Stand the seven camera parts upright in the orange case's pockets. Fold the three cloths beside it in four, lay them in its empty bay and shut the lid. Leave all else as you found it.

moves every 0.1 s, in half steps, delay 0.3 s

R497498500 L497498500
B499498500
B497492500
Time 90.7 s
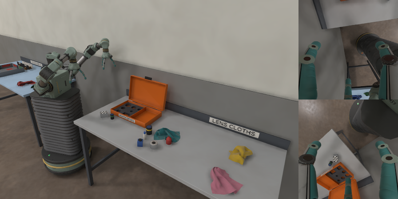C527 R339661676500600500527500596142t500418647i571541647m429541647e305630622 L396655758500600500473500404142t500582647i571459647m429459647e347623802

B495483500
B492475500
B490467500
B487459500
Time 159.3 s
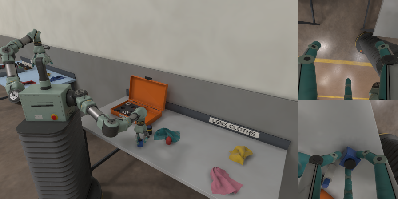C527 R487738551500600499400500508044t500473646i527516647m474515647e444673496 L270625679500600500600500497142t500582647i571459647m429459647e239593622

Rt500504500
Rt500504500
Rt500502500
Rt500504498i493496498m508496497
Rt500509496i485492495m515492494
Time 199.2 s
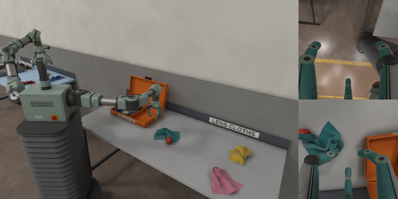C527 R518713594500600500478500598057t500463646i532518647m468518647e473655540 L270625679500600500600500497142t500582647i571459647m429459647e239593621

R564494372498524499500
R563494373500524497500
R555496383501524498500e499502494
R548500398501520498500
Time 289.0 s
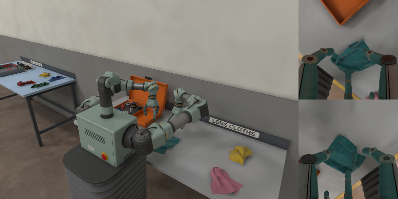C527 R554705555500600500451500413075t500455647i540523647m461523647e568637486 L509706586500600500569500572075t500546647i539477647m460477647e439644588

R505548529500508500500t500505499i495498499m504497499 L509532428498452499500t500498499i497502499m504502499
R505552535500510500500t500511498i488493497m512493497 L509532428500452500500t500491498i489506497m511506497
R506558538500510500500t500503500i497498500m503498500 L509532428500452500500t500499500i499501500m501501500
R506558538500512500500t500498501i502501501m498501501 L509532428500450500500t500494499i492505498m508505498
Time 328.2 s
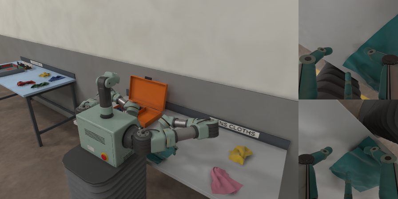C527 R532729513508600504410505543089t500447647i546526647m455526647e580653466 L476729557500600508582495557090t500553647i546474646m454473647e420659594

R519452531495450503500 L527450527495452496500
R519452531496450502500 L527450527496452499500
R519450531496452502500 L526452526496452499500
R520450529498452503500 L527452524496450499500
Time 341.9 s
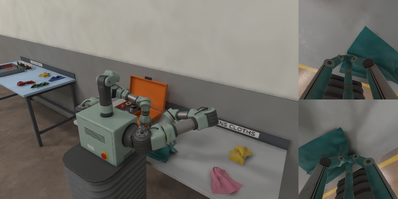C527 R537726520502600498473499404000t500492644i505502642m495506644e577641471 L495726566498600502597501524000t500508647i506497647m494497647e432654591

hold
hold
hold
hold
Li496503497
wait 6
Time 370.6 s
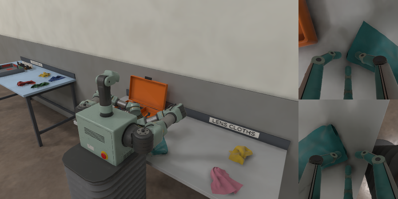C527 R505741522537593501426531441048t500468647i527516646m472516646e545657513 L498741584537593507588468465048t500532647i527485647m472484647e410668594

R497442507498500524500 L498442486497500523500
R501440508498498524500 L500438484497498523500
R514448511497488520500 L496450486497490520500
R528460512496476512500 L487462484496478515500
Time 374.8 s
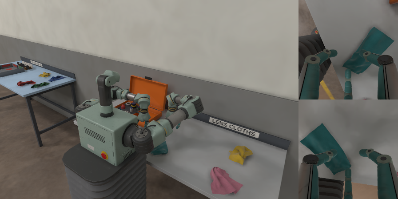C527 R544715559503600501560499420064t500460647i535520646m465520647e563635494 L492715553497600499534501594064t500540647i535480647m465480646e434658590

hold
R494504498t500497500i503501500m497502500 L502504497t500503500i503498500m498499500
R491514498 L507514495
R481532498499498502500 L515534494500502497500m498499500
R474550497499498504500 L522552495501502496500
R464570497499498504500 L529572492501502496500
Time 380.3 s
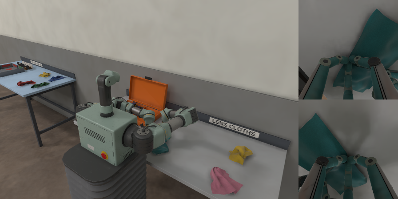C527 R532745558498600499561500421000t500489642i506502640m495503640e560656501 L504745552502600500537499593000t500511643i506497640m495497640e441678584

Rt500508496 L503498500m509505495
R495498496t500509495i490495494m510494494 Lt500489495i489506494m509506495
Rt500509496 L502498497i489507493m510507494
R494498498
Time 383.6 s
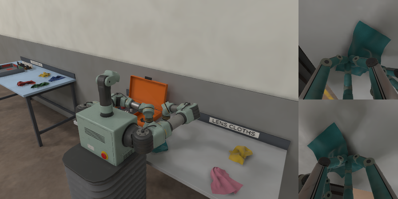C527 R531732558493600499561503421000t500489645i506502642m495503643e561648499 L505732552506600501537496593000t500510645i506496642m495496642e440670587

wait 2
R498488499 L498486499500500497500
R498476499 L498476499
R498460499500500503500 L498460499
R501448498 L498448499501500498500
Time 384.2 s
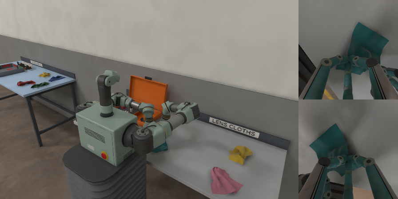C527 R531732558493600498561503421000t500489645i506502642m495503643e561647499 L505732552506600501537496593000t500510645i506496642m495496642e440670587

R501440498 L498438499501500498500
R501436498499500502500 L500436500
R502434501499500502500 L502434501501500498500
R503436505 L503436505
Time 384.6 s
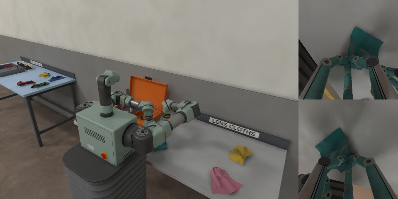C527 R531726558492600498561503421000t500489645i506502642m495503643e562643498 L505726552508600502537496593000t500510645i506496642m495496642e440666587

R510440510500502503500 L507440513501502498500
R513446513503506502500 L512448520502506497500
R519450515506516502500 L518454532507516495500
R527456517510528500500 L522460543509528495500
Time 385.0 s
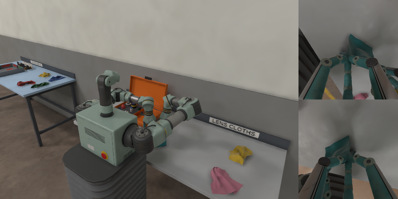C527 R532716559492600498561504421000t500489645i506502642m495503643e561638497 L505716553509600502537495593000t500510645i506496642m495496642e440659588

R535460523512538497500 L532464559514536496500
R543464529515544497500 L541468571517542495500
R547466535517546495500 L546470580517546495500i487508492
R548470539517546495500 L551472584517548495500
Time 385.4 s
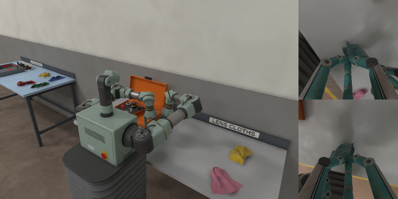C527 R534710561490600501555506417000t500489645i506502642m495503643e562635495 L508710557511599504543492590000t500510645i506496642m495496642e440654588

R547470540518546497500 L552472585517548495500
R546472539518548497500 L554472586518548497500t500487493m511508492
R546472539518548497500 L555472585519548495500e519490489
R543472539517548495500 L557470586519548495500e523494487
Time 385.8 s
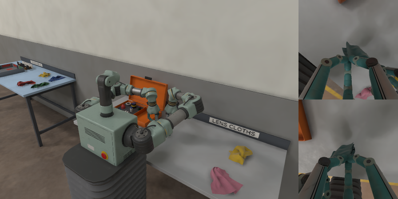C527 R542704568494599512532513406000t500489645i506502642m495503643e563633493 L516705571515598509565483574000t500511645i506496643m496496642e441647588

R542474541517548495500 L558470585518548494500e527496486
R538472543517546495500 L558470585517546495500
R534476540517542495500m513492492 L553472575517542495500
R529478534514538496500 L546476565514538496500
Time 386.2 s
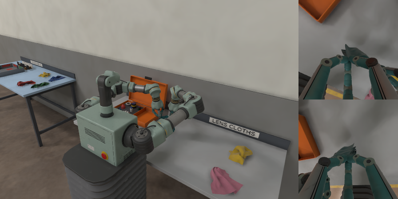C527 R550701575501598522507522403000t500489645i506502642m495503643e563633493 L525701585520597514581476553000t500510645i506496643m496496642e444645586

R521484525511528496500 L534480547511528496500
R513488516507520498500t500512494m513492491 L523486532508520496500
R507492508506512499500 L513490518
R500494503503506500500 L505494507504506498500
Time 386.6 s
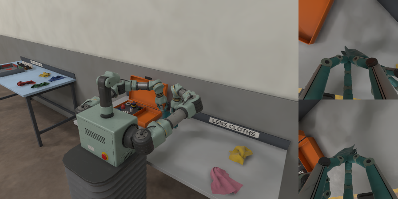C527 R556697581508595529486530406000t500489645i506502642m495503643e561633495 L534698597525595516590471532000t500510645i506496643m496496642e448643584

Rt500512493i486494491
R498498499
hold
hold
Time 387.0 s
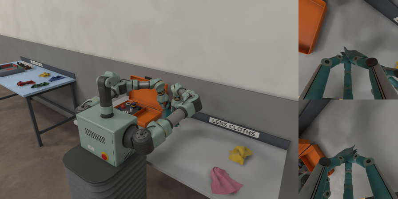C527 R557696583511595531479532408000t500490645i506502643m495503643e561633495 L536696600527595517592469525000t500510645i506496643m496496642e449643583

hold
hold
hold
R495496496
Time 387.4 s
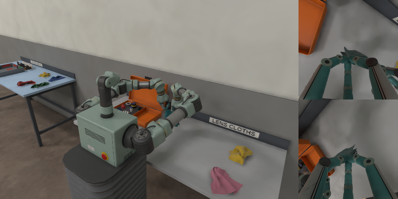C527 R557696583511595531479532408000t500490645i506502643m495503643e561633495 L536696600528595517592469524000t500510645i506496643m496496642e449643583

hold
hold
hold
hold
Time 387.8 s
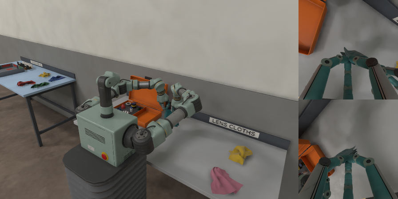C527 R557696583511595531479532408000t500490645i506502643m495503643e561633495 L536696600528594517592469524000t500510645i506496643m496496642e449643583

R498498499
hold
hold
hold
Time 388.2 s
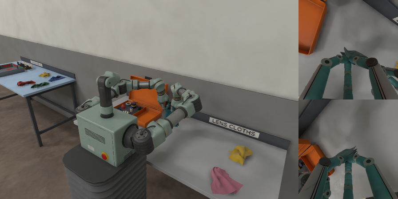C527 R557696583511595531479532408000t500490645i506502643m495503643e561633495 L536696600528595517592469524000t500510645i506496643m496496642e449643583

hold
hold
hold
hold
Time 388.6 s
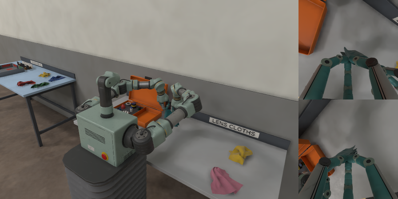C527 R557696583511595531479532408000t500490645i506502643m495503643e561633495 L536696600528595517592469524000t500510645i506496643m496496642e449643583

hold
hold
B500505500
B500515500
L494496501 B501526500
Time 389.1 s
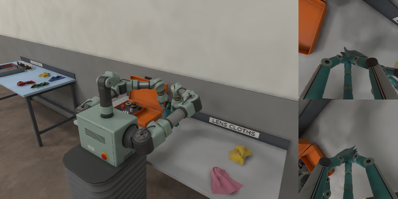C527 R557696583511595531479532408000t500490645i506502643m495503643e561633495 L536696600528595517592469524000t500510645i506496643m496496642e449643583

B501537500
B501547500
B502555500
B502560500
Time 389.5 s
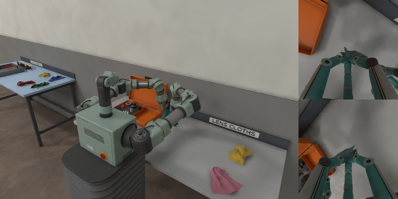C527 R552696587511594531479533408000t500490645i506502643m495503643e553633502 L531696604527595518592469524000t500510645i506496643m496496642e441643589

B502563500
L501498496 B501565500
B502564500
B502562500
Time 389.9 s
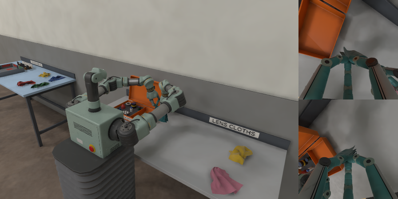C527 R532696603511595531480532408000t500490645i506502643m495503643e533633517 L511696620528595517592469524000t500510645i506496643m496496642e422643605

B501557501
R500498497 B501550501
B501542500
B501532500
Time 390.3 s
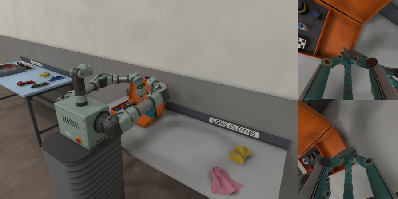C527 R511696619511595531480532408000t500490645i506502643m495503643e513633533 L490696636528594517592469524000t500510645i506496643m496496642e401643621

B501520500
B501509500
hold
hold
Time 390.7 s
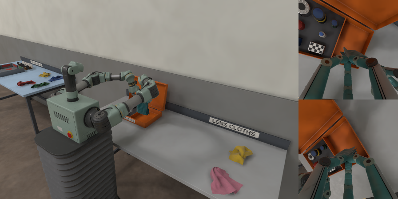C527 R497696630511595530480532407000t500490645i506502643m495503643e502633542 L477696647528594517592468525000t500510645i506496643m496496642e390643629

hold
L493496499500500500500
hold
hold
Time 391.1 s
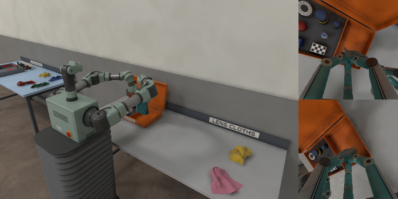C527 R498696630511595531479532408000t500490645i506502643m495503643e502633542 L477696647527595518592469524000t500510645i506496643m496496642e390643630

L498498499
hold
hold
hold
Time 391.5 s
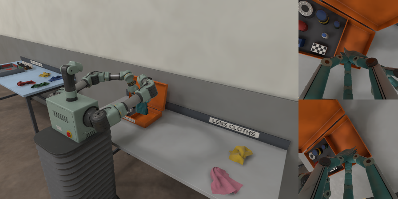C527 R497696630511595531480532408000t500490645i506502643m495503643e501633542 L476696647528595517592469524000t500510645i506496643m496496642e390643630

hold
hold
hold
hold
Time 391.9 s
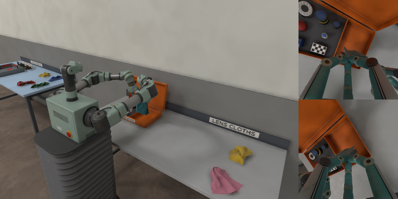C527 R498696630511595531480532408000t500490645i506502643m495503643e501633542 L477696647527595517592469524000t500510645i506496643m496496642e390643630

hold
hold
R498498499 L498498499
R503500505502500497500 L503500505504500498500
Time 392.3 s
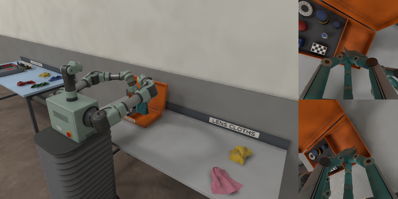C527 R498696630511595531480532408000t500490645i506502643m495503643e501633542 L477696647527595517592469524000t500510645i506496643m496496642e390643630

R513504513505500494500 L513502513507500495500
R526510528510500490500 L526510528512498492500
R540514542516500487500 L539514541517498488500
R552518554520498485500 L550520553520498485500
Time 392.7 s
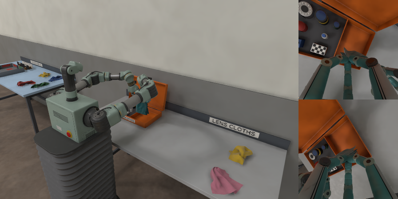C527 R498697631512594531480533408000t500490645i506502643m495503643e501633543 L477697648528594519592468524000t500510645i506496643m496496642e390644630

R558522559522498482500 L556520558522498482500
R559524560523498480500 L557522561522498482500
R557524561523498480500 L555524559525498482500
R550526556521500481500 L547526553524498483500
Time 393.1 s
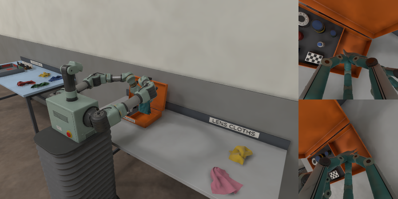C527 R506699639518590540483543411000t500490645i506502643m495503643e500638545 L485699656534590527589460522000t500510645i506496643m496496642e395648627

R542528547519500482500 L541530545522498485500
R531532535516500487500 L529534534517498488500
R523536526512500489500 L521538525513498490500
R516540515509500492500 L515540517511498493500
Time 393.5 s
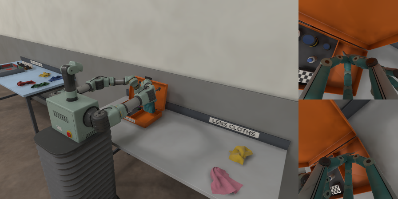C527 R514703648526584548488553416000t500490645i506502643m495503643e499643548 L493703664541584537585451518000t500510645i506496643m496496642e399652625

R510544510509500492500 L510542510508500493500
R500544500 L499542502
R492542491501500498500 L492542491501500498500
R484538482499500502500 L482536481499500502500
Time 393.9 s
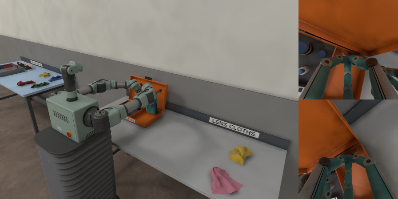C527 R518709652530579553491558419000t500490645i506502643m495503643e497649551 L497709669544579543583445515000t500510645i506496643m496496642e403658622

R478532473495500503500 L476532473495500503500
R475528467493500505500 L471528469493500505500
R473526466492500507500 L471526466491500505500
R472526465491500508500 L471526466491500508500
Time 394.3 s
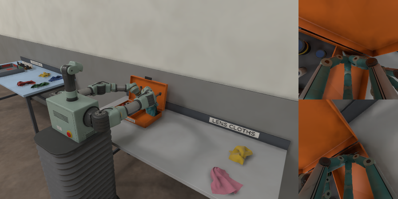C527 R517717651531578554491559420000t500490645i506502643m495503643e498654550 L496717668544578543582445514000t500510645i506496643m496496642e401663623

R472526468489500507500 L472526468491500508500
R473526466488500508500 L473526466491500508500
R475526467488500508500 L472526468488500508500
R475524467490500510500 L472526468488500508500
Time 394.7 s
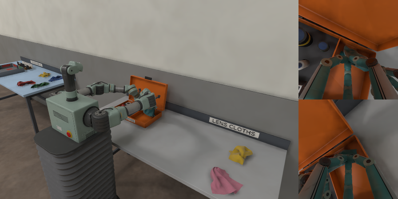C527 R513721646528582551489555417000t500490645i506502643m495503643e500654548 L492721663542582540584449517000t500510645i506496643m496496642e398664625

R474524469490500510500 L474524469488500508500
R474524469488500508500 L475524467488500508500
R472524468488500508500 L475524467488500508500
R475524467488500508500 L475522467490500510500
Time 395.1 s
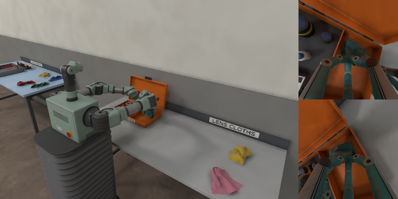C527 R509726641524586546487549414000t500490645i506502643m495503643e501655546 L488726658538586535586454520000t500510645i506496643m496496642e396665626

R475522467488500508500 L474522469490500510500
R475520467491500508500 L474520469491500508500
R477518468492500507500 L474518469491500508500
R475516470492500507500 L475514470492500507500
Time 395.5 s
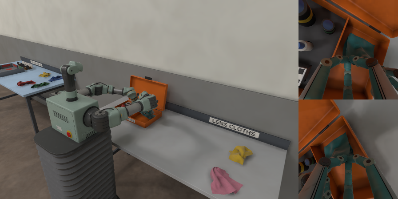C527 R505730636520589540485543411000t500490645i506502643m495503643e502656546 L484730653534589530588459522000t500510645i506496643m496496642e395666627

R475512470493500505500 L475512470493500505500
R475510470493500505500 L475510470493500505500
R475506470493500505500 L474508472493500505500
R478504473493500505500 L476506473493500505500
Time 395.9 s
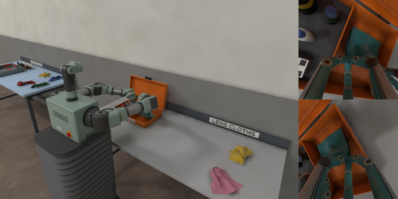C527 R502733632517592536483539409000t500490645i506502643m495503643e503656544 L481733648530592526590463524000t500510645i506496643m496496642e393666628

R480502477495500503500 L479504475495500503500
R485502483
R490500490
hold
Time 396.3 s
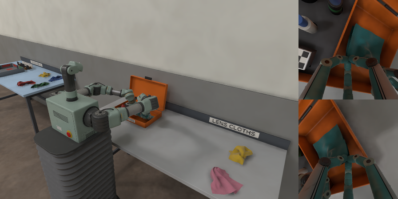C527 R499735628514593533482535408000t500490645i506502643m495503643e505656543 L477735644528593523591466525000t500510645i506496643m496496642e391667629

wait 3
Ri486494492m513492491 Lm511508493
Rt500506496i493498496m506496495 L497496498t500494496i494504496m505504497
Rt500496500i505504502m495503501 Lt500504500i504498501m494498502
Rt500490502i512509504m487507504 Lt500510502i511494504m487494504
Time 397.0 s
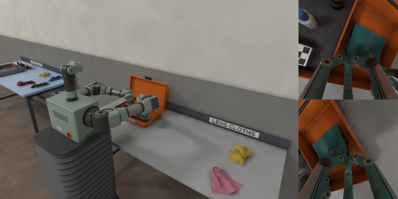C527 R498735627514594533482535408000t500490645i506502643m495503643e505656542 L476735643528594522591467526000t500511645i506496643m496496643e390667630

Rt500489502i514509504m486508504 Lt500511502i512493504m485493504
Rt500492502i509506503m490505503 Lt500508502m490494503
Rm496502501 Lt500503500i504497501m496497501
Ri501501500 Li501499500m499499500
R498496496
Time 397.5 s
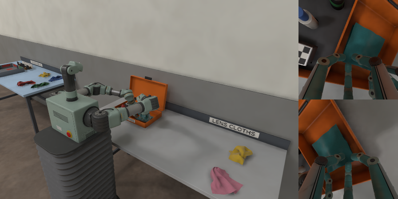C527 R498735627514594533482535408025t500479647i517510646m483510647e505656542 L476735643528594522591467526024t500521647i517490647m483490646e390667630

Rt500501500 L497496498
R497494495 L495496496
R497494495 L494494495
R495492493
L494492495
R495494493 L494492495
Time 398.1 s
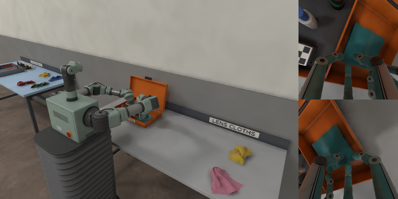C527 R498735626514594533482535408026t500479647i518511646m482510647e505656542 L476735643528594522591467526026t500521646i518490647m482489646e390666630

R495494493
R498494493 L495494496
L494494498
R499494494 L494492498
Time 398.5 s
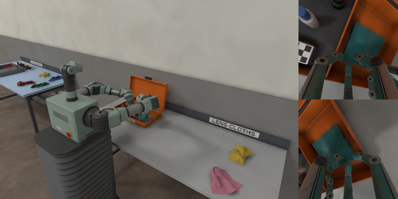C527 R497734626514593533482535408026t500479647i518511646m482510647e505655542 L476734643528594522591467526026t500521646i518490647m482489646e389666630

R502486491497500500500 L489484501499500502500
R506474487 L485474503
R508458481496500499500 L479460504499498504500
R507446478494502501500 L478448503498498506500
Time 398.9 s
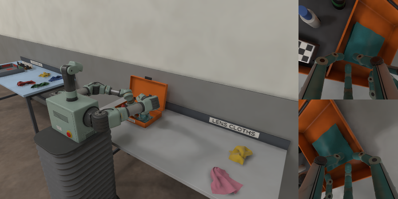C527 R497734625514594533482535408026t500479647i518511646m482510647e506655541 L475734642528594522591467526026t500521646i518490647m482489646e389665631

R506436477494502501500 L476438501498498506500
R504432475493502502500t500495500i504502500m496502500 L473432502498500506500t500505500i505497500m495497500
R504420473493500502500t500487500i511506500m489507500 L470422496497500507500t500514500i513493500m488493500
R501410470490500503500t500479500i518510500m482510500 L468412495494500508500t500521500i519489500m481489500
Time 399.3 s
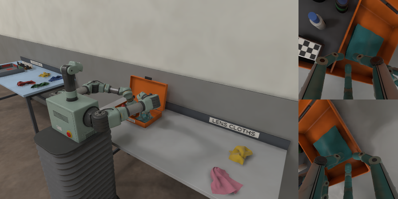C527 R498729623514594531482533407026t500479647i518511646m482510647e507651540 L473729643526594522591469526026t500521646i518490647m482489646e387662632

R499404469490500503500t500475500i522513500m477513500 L465404493494498508500t500525500i523487500m477487500
R498408468489500504500t500480500i519511500m481511500 L466406491494498508500t500519500i518490500m482490500
R501424470 L469422493497498507500
R503444474493502502500 L474444497497500507500
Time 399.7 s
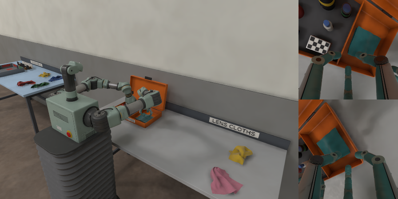C527 R500716618513596526481529406055t500463647i530517647m470517647e508641536 L468716643522596519592473527057t500538646i531482647m469482647e384651634

R504466483 L482468501
hold
L494492501
hold
